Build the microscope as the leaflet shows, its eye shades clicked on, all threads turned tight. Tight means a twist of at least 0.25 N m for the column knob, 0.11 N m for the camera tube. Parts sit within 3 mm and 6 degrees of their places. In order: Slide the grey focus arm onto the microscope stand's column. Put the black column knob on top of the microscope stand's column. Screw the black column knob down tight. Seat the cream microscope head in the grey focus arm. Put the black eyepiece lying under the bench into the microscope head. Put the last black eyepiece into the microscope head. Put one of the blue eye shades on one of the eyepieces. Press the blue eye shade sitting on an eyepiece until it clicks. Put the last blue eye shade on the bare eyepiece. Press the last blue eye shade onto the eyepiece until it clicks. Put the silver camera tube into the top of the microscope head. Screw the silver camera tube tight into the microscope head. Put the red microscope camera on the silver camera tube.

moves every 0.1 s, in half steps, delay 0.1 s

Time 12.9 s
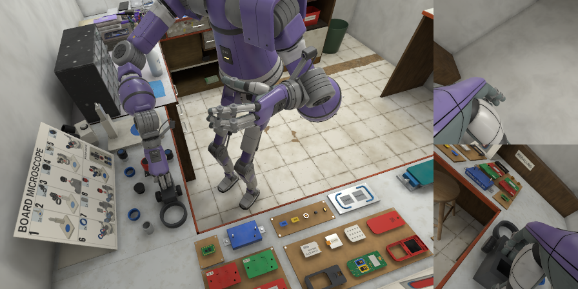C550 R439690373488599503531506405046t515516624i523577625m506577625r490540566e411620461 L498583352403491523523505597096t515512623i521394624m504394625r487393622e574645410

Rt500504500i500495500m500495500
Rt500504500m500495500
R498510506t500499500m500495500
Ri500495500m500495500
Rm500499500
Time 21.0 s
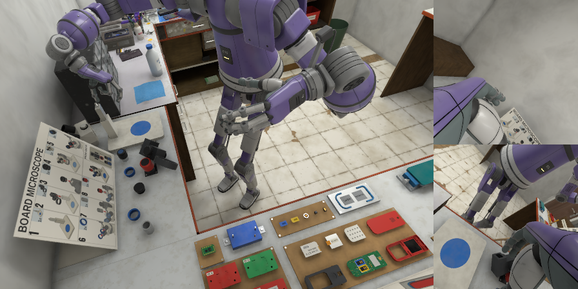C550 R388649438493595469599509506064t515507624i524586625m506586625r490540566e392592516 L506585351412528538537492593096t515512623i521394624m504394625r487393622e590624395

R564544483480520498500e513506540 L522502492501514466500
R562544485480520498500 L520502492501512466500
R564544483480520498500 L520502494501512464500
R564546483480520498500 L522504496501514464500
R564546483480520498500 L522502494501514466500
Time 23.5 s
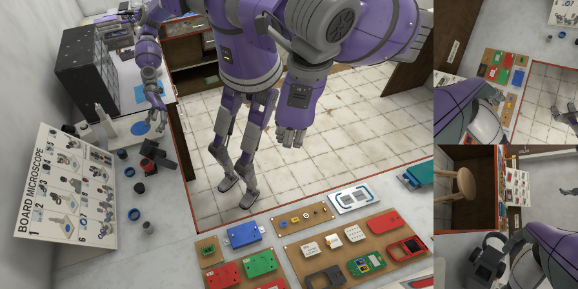C550 R422679429463562431579482441064t515507624i524586625m506586625r490540566e416618541 L533592347524577560529436571096t515512623i521394624m504394625r487393622e587568372

R498530488498498498500e518534490 L500500500
R496540482t500506500i500495500m500495500e526546483
R494540478498500498500t500505500e526548479
R491536476t501515499i499493500m500493499r500500498e519540474
R489528476t500503500i500498500m500498500r500500499
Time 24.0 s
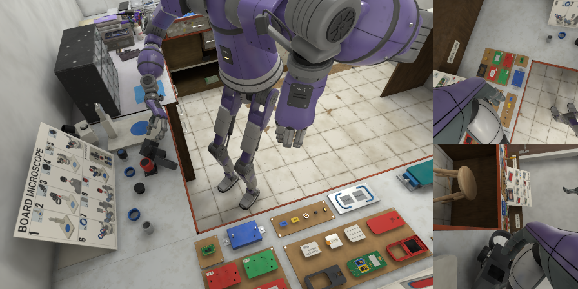C550 R420689425464562430579480442048t515517624i524580625m506580625r490540566e422629537 L533592347524577560529436571096t515512623i521394624m504394625r487393622e587568372

R490516480t500497500i500501500m501500500r500500501
R492514486i500503500r500500501
R496508492m500502500
hold
hold
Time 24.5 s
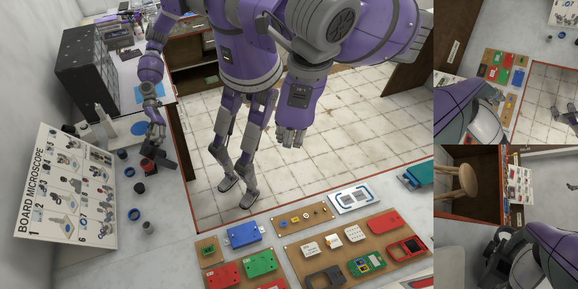C550 R419692421464562430579481442051t515514624i523580625m506580625r490540566e422632533 L533592347524577560529436571096t515512623i521394624m504394625r487393622e587568372

R500500500
Rt500503500i500497500m500497500
Rt500506500i500495500m500495500
hold
Rt500504500i500495500m500495500
Rt500504500i500495500m500495500
Ri500495500m500495500
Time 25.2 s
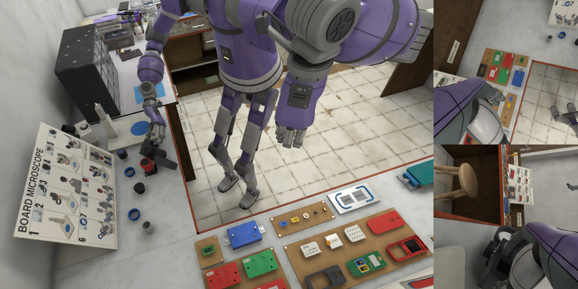C550 R419692421464562430579481442038t515520624i523573626m506573625r490540566e422632533 L533592347524577560529436571096t515512623i521394624m504394625r487393622e587568372

Rt500499500i500495500m500495500
Rt500507499i500496499m500497499
Rt502526493i499488497m500489496r500500498
Rt504542484i498481494m499482493r500500497
Rt505545480i498478493m499480491r500500497
Rt505545480i497476492m499478491r500500497
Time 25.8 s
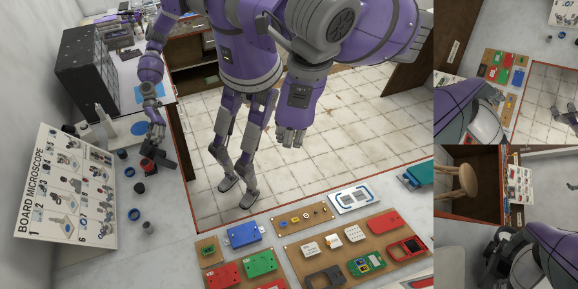C550 R419692421464562430579481442032t515523624i523570625m506570625r490540563e422632533 L533592347524577560529436571096t515512623i521394624m504394625r487393622e587568372

Rr500500497
hold
Ri498475492r500500497
R500498500
R502488502
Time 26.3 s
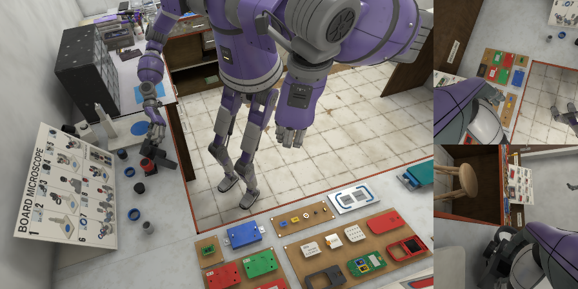C550 R419692421464562430579481442032t515523624i523570625m506570625r490540559e422632533 L533592347524577560529436571096t515512623i521394624m504394625r487393622e587568372

R504476504m499477490r500501498
R504462508
R506448508500498498500
R506440508506490498500t509544480i497476492r500501499
R502434508512484500500
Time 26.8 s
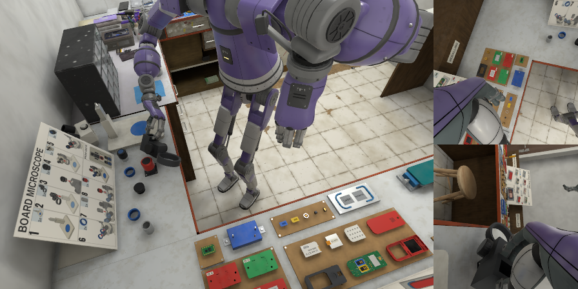C550 R420682423466564431581482444032t512524624i523570625m505571626r490541557e412620535 L533592347524577560529436571096t515512623i521394624m504394625r487393622e587568372

R498430510518480500500e432404483
R498428510522480498500t510544479m500475488r500501499
R500438508520482498500
R500446508516484498500
R500468504508490498500
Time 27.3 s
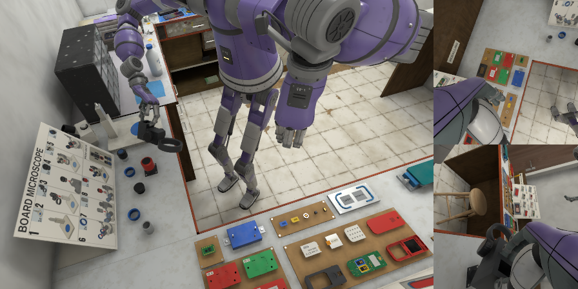C550 R419666427476576440589493456032t514524624i524570626m507571626r490543556e401602532 L533592347524577560529436571096t515512623i521394624m504394625r487393622e587568372

R500486500
hold
hold
R502496500
Rt509544480i497475491
R504496498
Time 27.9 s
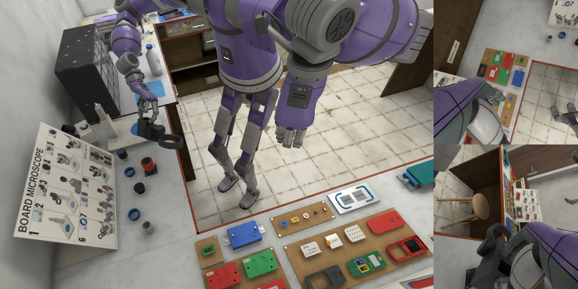C550 R419665427477577440590493457032t514524624i524570626m508571626r490543556e400601532 L533592347524577560529436571096t515512623i521394624m504394625r487393622e587568372

hold
hold
R502496500498500498500
hold
hold
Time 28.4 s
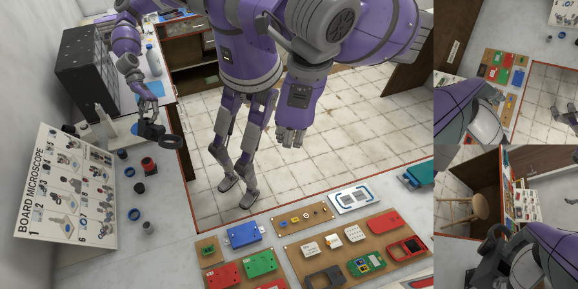C550 R419665427478577440590493457032t516523624i524570626m508571626r490543556e400601532 L533592347524577560529436571096t515512623i521394624m504394625r487393622e587568372

R488484510502494498500
R470466523508486498500
R449448535514478498500
R437438543518472496500
R429432549520470496500
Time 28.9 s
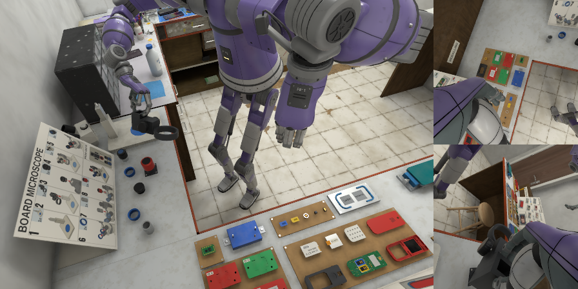C550 R410656434487583446595496470032t517523624i524570626m508571626r490543556e400595534 L533592347524577560529436571096t515512623i521394624m504394625r487393622e587568372

R429432549520470496500
R431432547522470496500
R431436541522470496500
R427440528522470496500e473498441
R422444516522470498500e470500421
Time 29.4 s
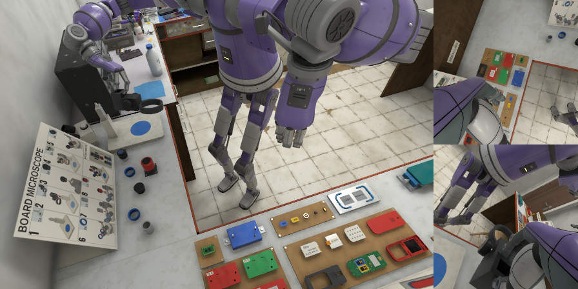C550 R391639445502592462600497498032t517523624i524570626m507570626r490543556e396593526 L533592347524577560529436571096t515512623i521394624m504394625r487393622e587568372

R416450500524470499500e468500395
R414456488524470499500e471488375
R428468482520476498500e478474386
R450480483516482498500e486458412
R462488487514484498500e492442422
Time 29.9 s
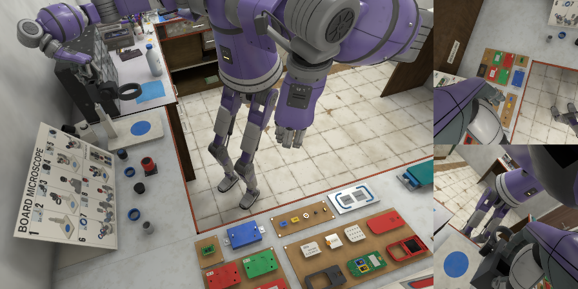C550 R372630443510597480598494521032t519523624i524570626m507570626r490543556e389588499 L533592347524577560529436571096t515512623i521394624m504394625r487393622e587568372

R466494493510488500500e497444434
R478508498t503544480e499472462
R492526500e500500486
hold
R502500500
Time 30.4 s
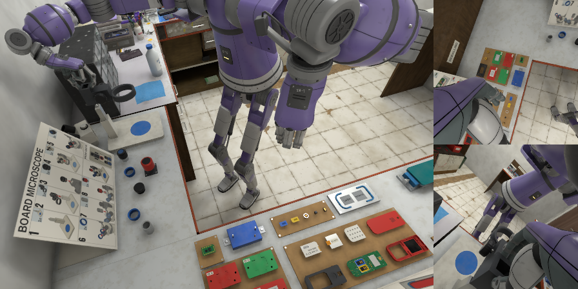C550 R367634442510598485596494526032t518523624i523570626m507570626r490543556e389582490 L533592347524577560529436571096t515512623i521394624m504394625r487393622e587568372

hold
R502496502502500498500
hold
R500496500
Rt502544480i498475491
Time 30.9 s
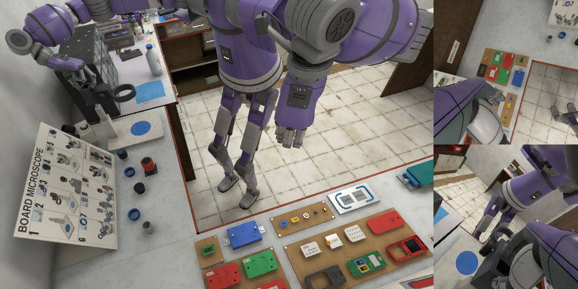C550 R367634442510598485596494526032t518523624i523570626m507570626r490543556e389582490 L533592347524577560529436571096t515512623i521394624m504394625r487393622e587568372

hold
hold
hold
R500496502
hold
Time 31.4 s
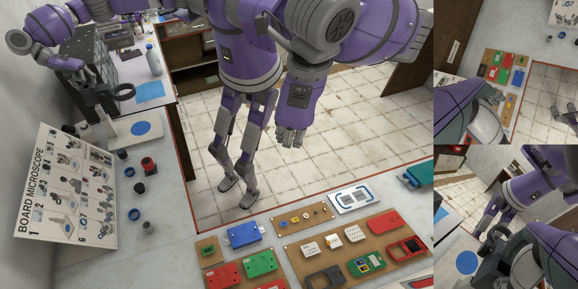C550 R367634442510598485596494526032t515523624i526570626m508571626r490543556e389582490 L533592347524577560529436571096t515512623i521394624m504394625r487393622e587568372

hold
R502496502502500498500
hold
Rt507544480m497475487
R500498500502500498500
R502500500506502498500
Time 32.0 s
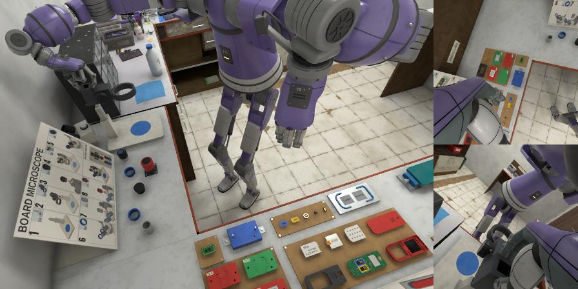C550 R367634443510599486596494526032t515523624i526570626m506571626r490543556e389582490 L533592347524577560529436571096t515512623i521394624m504394625r487393622e587568372

R502502500508502500500
R502504500512502500500
R502508500510502500500i495476491m500477489
R502514500
R500522500502500498500
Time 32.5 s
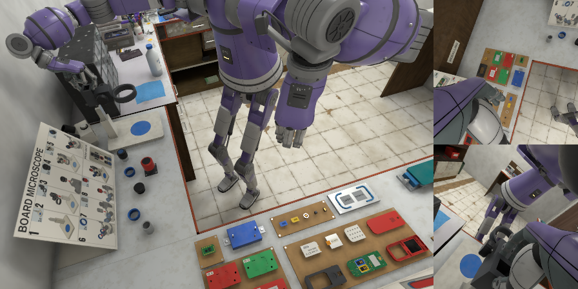C550 R367636443509599494597493524032t517523624i524571626m504570625r490543556e390583487 L533592347524577560529436571096t515512623i521394624m504394625r487393622e587568372

R500528500
R502526500t502544480i499474491
R502522502
R502514502
hold
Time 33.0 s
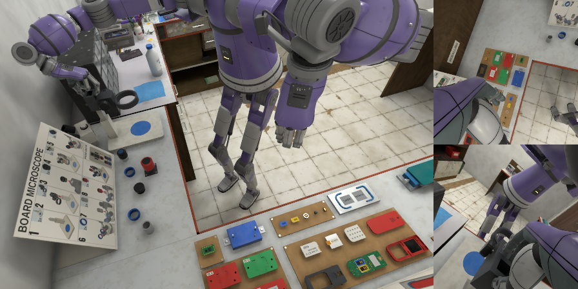C550 R367642443509599494597493524032t516523624i524570626m504570625r490543556e390586486 L533592347524577560529436571096t515512623i521394624m504394625r487393622e587568372

hold
R502498500500500498500i496476491m501475488
hold
hold
R502506500
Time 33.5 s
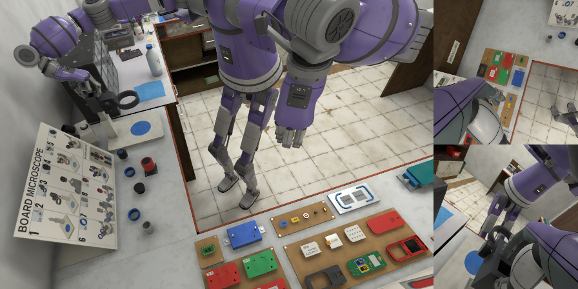C550 R367644443508599494597493524032t514523624i524570626m505571625r490543556e390586486 L533592347524577560529436571096t515512623i521394624m504394625r487393622e587568372

R502516500
R502530500
R502538500
R502542500
R502542500
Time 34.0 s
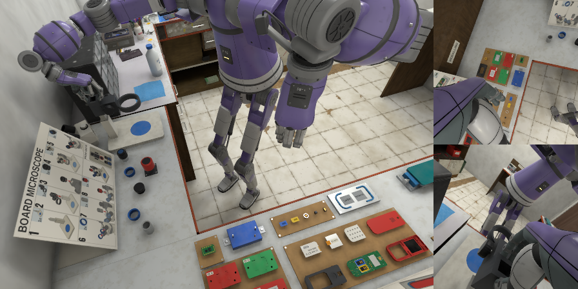C550 R367651443509599494597493525032t514523624i524570625m505571625r490543556e391590484 L533592347524577560529436571096t515512623i521394624m504394625r487393622e587568372

R502536500
R502526500
R504514500
hold
hold
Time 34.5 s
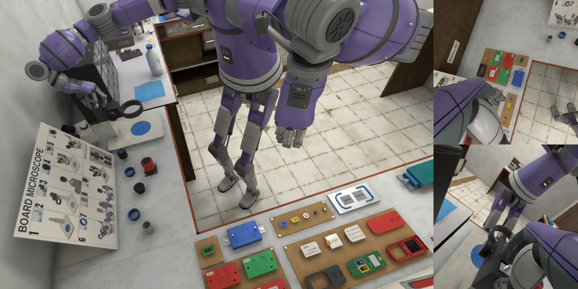C550 R367657443509599494597493524032t514523624i523570625m505570625r490543556e392593482 L533592347524577560529436571096t515512623i521394624m504394625r487393622e587568372

R500496500
hold
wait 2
R502500500t505538485i498479493m501479490
R504506498500502500500t502517496i499491498m501491497
Rt500499500i500501500m499500500
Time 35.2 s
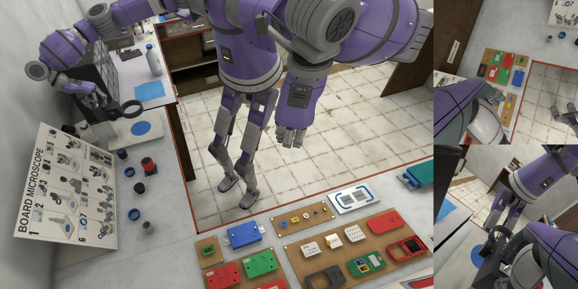C550 R367657443509599494597493524032t515523624i524570625m506570625r490543556e392593482 L533592347524577560529436571096t515512623i521394624m504394625r487393622e587568372

R502506500m499501500
Rt500499500i500502500m499502500
Ri500503500m500502500
R500502500t500497499i500505500m500505500
R500496500500498500500t500491500i500509500m500510500r500498505
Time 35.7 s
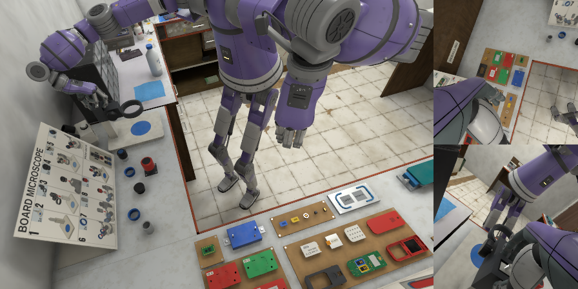C550 R367658443509599494597493524039t514519624i524573625m505573625r490543556e392594482 L533592347524577560529436571096t515512623i521394624m504394625r487393622e587568372

R500476500t501489500i500509500m501509500r500499505
R500454500t501494501i500505500m501505500r500500506
R500444502t500499500r500499506
R500444500t500502500m501499500
R500468500
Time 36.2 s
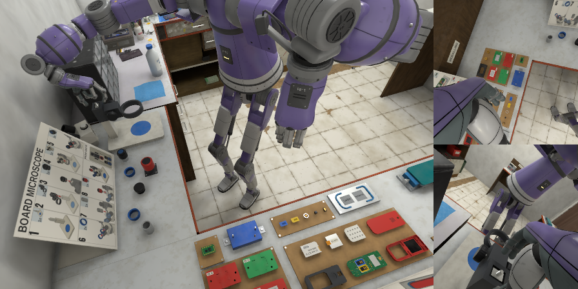C550 R367648443508599494597493524056t515511624i524581626m506582625r490541564e390589486 L533592347524577560529436571096t515512623i521394624m504394625r487393622e587568372

R500490500r500500501
Rt500501500r500500501
R500500500
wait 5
Rt500499500i500501500m500499500
R500500498t500494501i498507501m499490497
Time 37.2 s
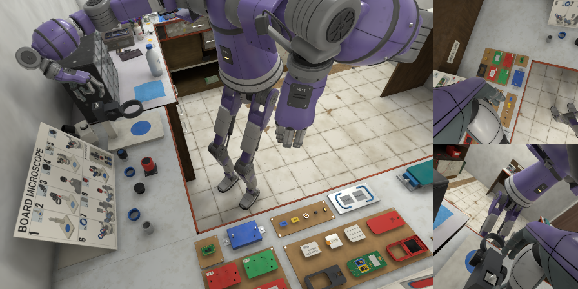C550 R367646443509599494597493524054t515512624i524581626m506581625r490540566e390588486 L533592347524577560529436571096t515512623i521394624m504394625r487393622e587568372

Rt500486501i495516501m499471479
Rt500480500i494521499m499465460
Rt500482498i493516497m500475456
Ri496508497m500491474
Rm501499489
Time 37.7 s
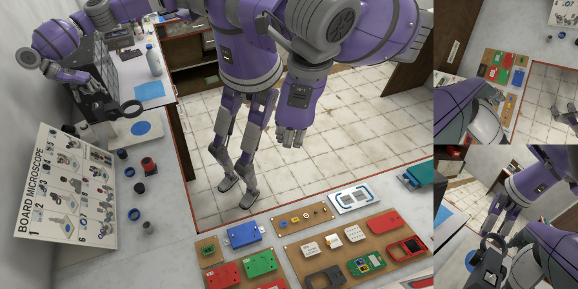C550 R367646443509599494597493524070t515489623i516605624m505544579r490540566e390588485 L533592347524577560529436571096t515512623i521394624m504394625r487393622e587568372

Rm501500495
hold
hold
hold
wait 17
R504504480500510500500t500504501i499488502 L506522510
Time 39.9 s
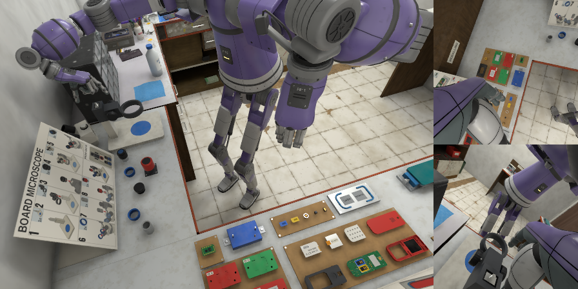C550 R367646443509599494597493524071t515488623i516605623m506544574r490540566e390588485 L533592347524577560529436571096t515512623i521394624m504394625r487393622e587568372

R509510456502520500500t500510501i499483502 L512548522500502502500
R517520430502528500500t500512501i500485501 L517572530500502504500
R524524420502534500500t500513500i500495500 L521582536502502506500
R523522436502536500500t500504500i500496500e504508484 L525588541502502506500e531592539
R519518460502538500500t500519500i501480499m500500498r500500498e498504514 L523590542500504506500e533580549
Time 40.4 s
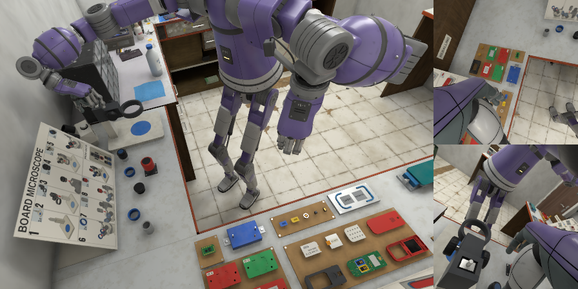C550 R372651427507600494600493498048t515503624i515589625m506544574r490540566e393592477 L538611355522577560532437570096t515512623i521394624m504394625r487393622e594588378

R519518468500538500500t500503500i500499500m500499500r500499500 L523590542500504506500e535562557
R523524464500538500500t501515500i501491500m500500499r500500499 L523588542e539544563
R525526459502538500500t500495500i499511500m500500501r500500501 L523588538502502504500e539526565
R527526459502538500500t500495500i500506500 L523588538502502506500e539518569
R527526459500538500500 L525590541500502506500
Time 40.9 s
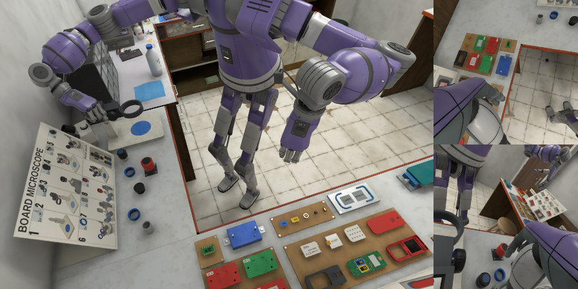C550 R378657416505600494593493463039t515510625i515585626m506544574r490540566e392594483 L544635366519578560537438569096t515512623i521394624m504394625r487393622e604599395

R527528461500538500500 L525590543500502506500
R525526459500540500500 L523588540500502506500
R527528459502538500500 L523588538500504506500
R525526459502538500500 L523588538500504506500
R527526459502538500500 L521588540500502506500e503532568
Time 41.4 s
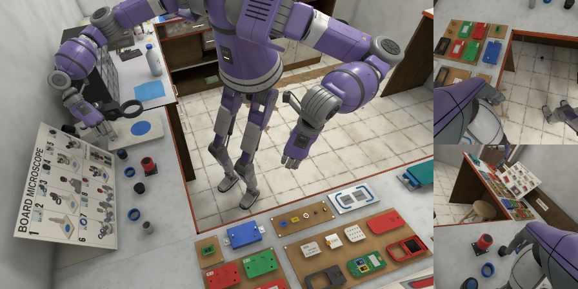C550 R386664405503600495574494432044t515506625i515587626m506544574r490540566e392598486 L550660377517579560542440568096t515512623i521394624m504394625r487393622e609607415

R527528459502538500500e502502498 L523590542500502506500
R525528459500538500500e502500492 L523590540500502506500
R525526457500538500500 L525590541500502506500
R527528459502538500500 L527588541500502506500
R527526459502538500500 L533586543502504510500
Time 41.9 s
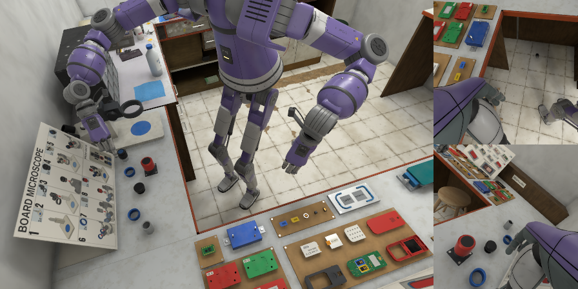C550 R393672394501600496545496411044t515506625i515587626m506544574r490540566e393599483 L557684388514579560547442566096t515512623i521394624m504394625r487393622e608613431

R527526459502538500500 L537584545502506514500
R527526457502538500500 L545580543502508518500
R525526457502540500500e507476450 L549576543502510522500
R527528459502540500500e511472442 L555572545501512526500
R527526459502538500500 L561568545501514530500
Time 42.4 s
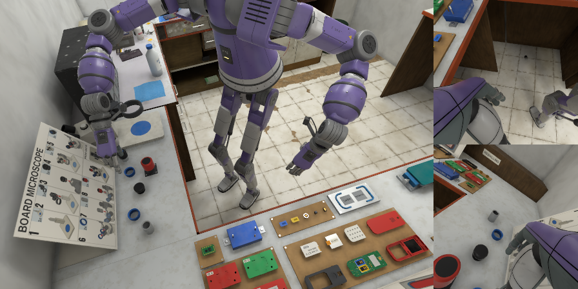C550 R400679383500600498511498401044t515506625i515587626m506544574r490540566e395595471 L569705401504579561563450560096t515512623i521394624m504394625r487393622e606615442

R525524459502538500500 L563566543501514530500
R525526459502538500500 L561566543503514528500
R521522462500534500500 L553556537503514524500
R515516472500526500500 L541542527502510520500
R506510486500516500500 L524524517500506510500
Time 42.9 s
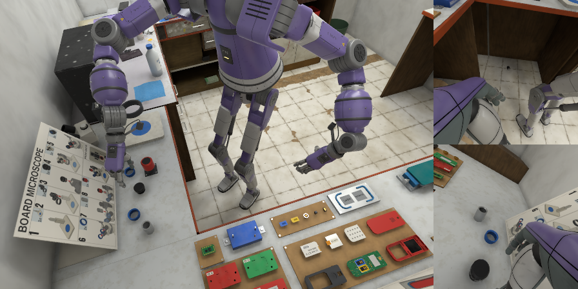C550 R406685373500600500481500402044t515506625i515587626m506544574r490540566e401601462 L583721411491577563579467551096t515512623i521394624m504394625r487393622e601624441

R502504496
R498500500 L502500500500502500500
hold
hold
R512516496t500501500i500498500 L500500500
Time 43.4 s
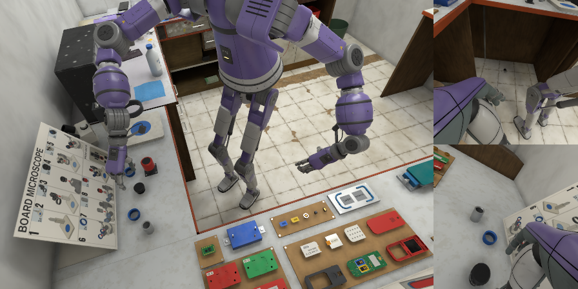C550 R406686372500600500478500402044t515506625i515587626m506544574r490540566e402601461 L584722412491577563580468550096t515512623i521394624m504394625r487393622e600625440

R524534493t500504500i500496500
R524550493i500496500
R516556494i500496500
R508552498t500503500i500495500
R502540498500500500500t500503500e518518486
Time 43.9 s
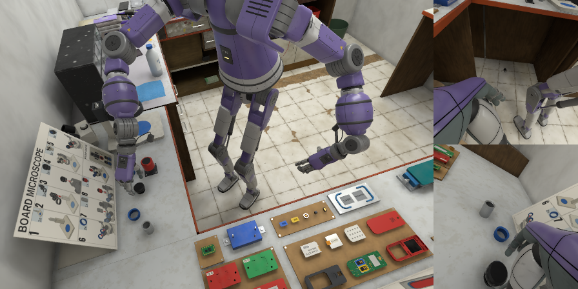C550 R411698371500600500478500402037t515510625i515581626m506544574r490540566e408610458 L584722412491577563580468550096t515512623i521394624m504394625r487393622e600625441

R500520500t500503500i500495500
R500506500t500503500i500495500
Rt500503500i500495500
Rt500504500i500495500
Rt500504500i500495500
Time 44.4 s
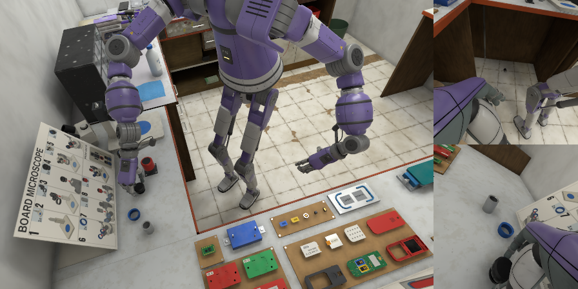C550 R411701371500600500478500402029t515515625i515574626m506544574r490540566e409611457 L584722412491577563580468550096t515512623i521394624m504394625r487393622e600625441

Rt500505500i500494500
Rt500505500i500494500
Rt500505500i500494500
Rt500504499i500496499
Rt500510498i501491497m500500498r500500498
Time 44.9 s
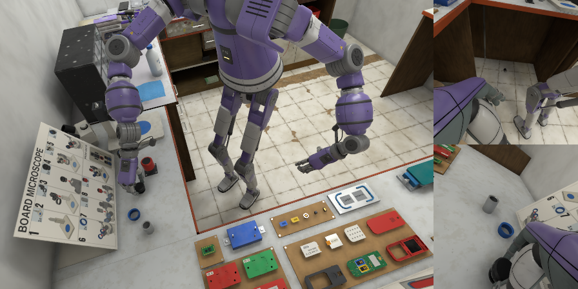C550 R411701371500600500478500402023t515518625i515569626m506544574r490540566e409611457 L584722412491577563580468550096t515512623i521394624m504394625r487393622e600625441

Rt501515497i502486496m500500497r500500497
Rt501515497m500500497
Rt501516497i502485496m500500497r500500497
Rt501515497m500500497r500500497
R500496500m500500497
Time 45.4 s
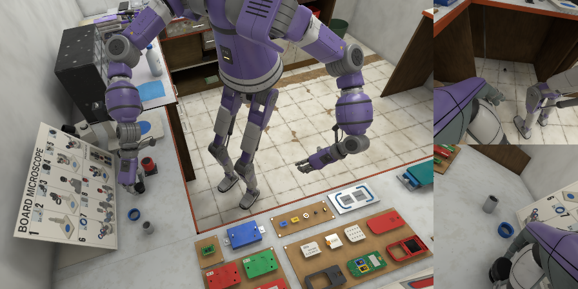C550 R411701371500600500478500402022t515520624i516569625m507544570r490540562e409611457 L584722412491577563580468550096t515512623i521394624m504394625r487393622e600625441

R500478500m500500497r500500497
R496456506
R481440526500498500500m500500497r500501497
R467434549500496500500
R459432563500494500500m500500497r500501498
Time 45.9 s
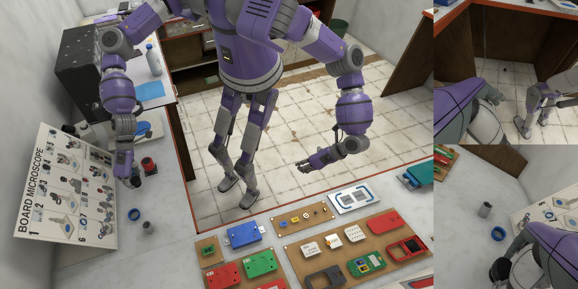C550 R408689376500600500480500402022t515520624i516569625m507544566r490541558e401604464 L584722412491577563580468550096t515512623i521394624m504394625r487393622e600625441

R454434571500494498500e452436571
R454438571502494498500
R452438571502494500500m500501499r500501499
R452436573502494500500
R454438571500494498500
